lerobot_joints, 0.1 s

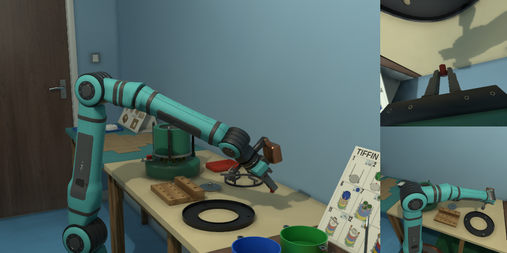R joints 64 4 109 40 42 -66, 456 -608 91, 59 -26 -76, 39 92 -1, 19. Camera -800 -1504 614, 68 71 -20, 72 -70 -2
{"j1.pos": 64.5, "j2.pos": 3.6, "j3.pos": 108.7, "j4.pos": 39.6, "j5.pos": 42.0, "j6.pos": -65.7, "grip.pos": 17}

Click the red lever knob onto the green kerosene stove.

{"j1.pos": 63.8, "j2.pos": -3.0, "j3.pos": 114.6, "j4.pos": 38.9, "j5.pos": 42.6, "j6.pos": -64.1, "grip.pos": 0}
